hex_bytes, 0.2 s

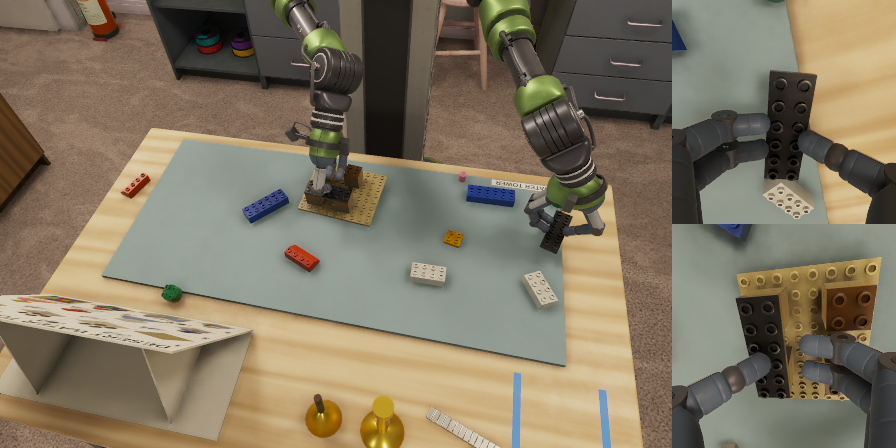R -60 748 667, 0 100 -1, 35 1 94, 22, tips 0 -19 131, 12 20 135, -12 21 135. L 366 764 542, 0 100 0, 84 0 -54, 21, tips 0 19 129, 12 -19 131, -12 -19 131. Base. Camera 816, -5 80 60, 100 6 0

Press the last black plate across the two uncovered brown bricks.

8367E97A98367C7A40AB780075E7EA80083E7C98008427D47FC802803800800800F34800800800800800800800800800800800800
